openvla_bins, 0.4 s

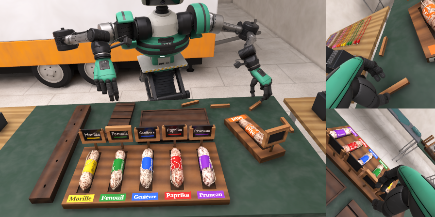R -186 -51 852, 5 82 57, 24 55 -80, 24, tips 15 27 124, 23 67 126, 6 66 125, -10 40 66, -22 39 60. L 464 -58 1095, 5 82 57, -65 -40 64, 34, tips 15 -22 125, 24 -71 125, 6 -71 126, -10 -40 66, -21 -40 59. Base. Camera 1485, -5 -82 -57

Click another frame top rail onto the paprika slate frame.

128 128 128 128 128 128 64 128 128 128 128 128 128 128 128 128 128 128 128 128 128 128 128 138 136 128 129 129 65 128 124 128 128 132 128 128 132 128 128 128 128 128 128 128 128 128 128
